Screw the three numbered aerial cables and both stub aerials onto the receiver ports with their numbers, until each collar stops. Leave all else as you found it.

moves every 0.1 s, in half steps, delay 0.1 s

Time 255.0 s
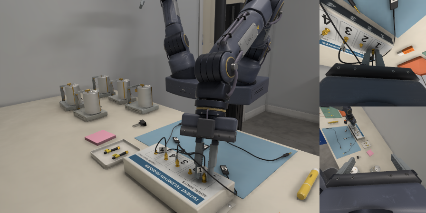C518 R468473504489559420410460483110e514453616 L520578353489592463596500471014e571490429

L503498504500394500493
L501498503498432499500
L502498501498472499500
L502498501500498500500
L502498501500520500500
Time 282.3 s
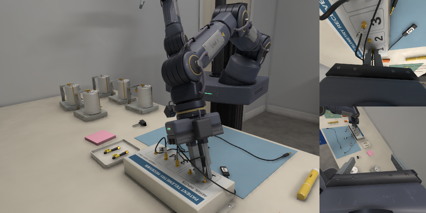C518 R468473504489559420410460483110e514453617 L520578353516592464592500540007e553499435

hold
hold
L500500500500540500500
L500500500502578501500
L500500500501596503500
L499500502500594500500
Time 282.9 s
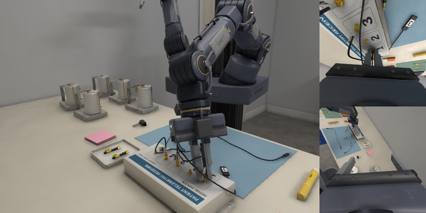C518 R468473504489559420410460483110e514453616 L520578353505592461599500512007e558492435

L499500502500596500500
L499500502500596500500
L498500504500596500500
L498500504500588500505
L499500502500558500500
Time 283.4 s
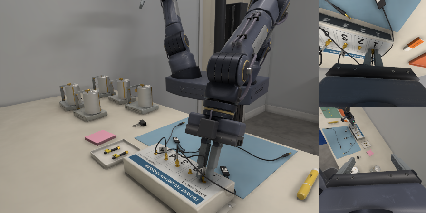C518 R468473503489559420410460483110e514453616 L520578353473592472573501432008e579491426

hold
hold
hold
hold
hold
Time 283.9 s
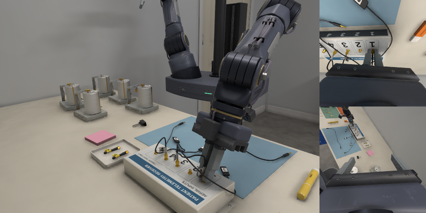C518 R468473504489559420410460483110e514453616 L519578353466592479553500415008e583495424

L499500502500500500514
hold
hold
L504496502
hold
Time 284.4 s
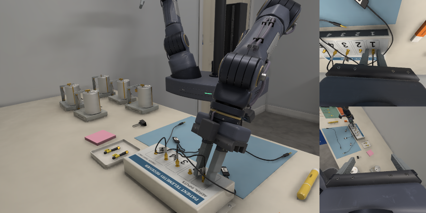C518 R468473504489559420410460483110e514453616 L519578353466592479553501415022e583496424

hold
L504492502
L503484504
L506466505
L510448507
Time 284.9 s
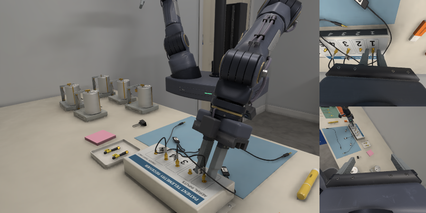C518 R468473503489559420410460483110e514453616 L520576353466592479553500415022e583494424

L508436511
L504432515
L488438525500498500500
L464452538500496500500e489466519
L439468552500496500500e472472520
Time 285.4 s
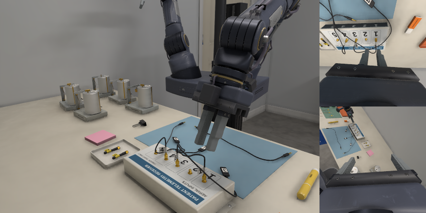C518 R468473504489559420410460483110e514453616 L519560357466592479554500416022e586484428

L422478560500494500500e460476523
L412482566498494499500
L409484567500494500500
L412486566499494502500
L412486566499494502500
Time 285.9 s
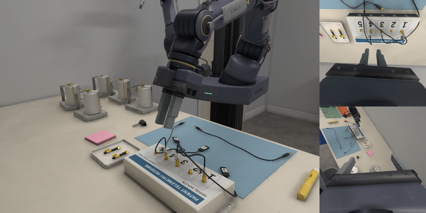C518 R468473504489559420410460483110e514453616 L497555374468592477559500419022e575477435

L416494566499494502500
L422508564498496504500
L424528563496498505500
L430548561495498506500
L438562559495500506500
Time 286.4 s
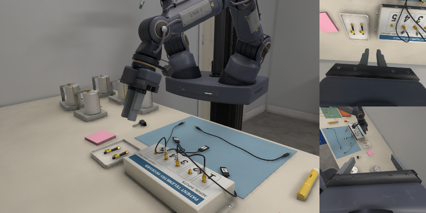C518 R468473504489559420410460483110e514453616 L475558391466590473562500421022e560476443

L440566558495500506500
L445566553494500508500
L456564545
L472558531497500505500
L486550515498500504500
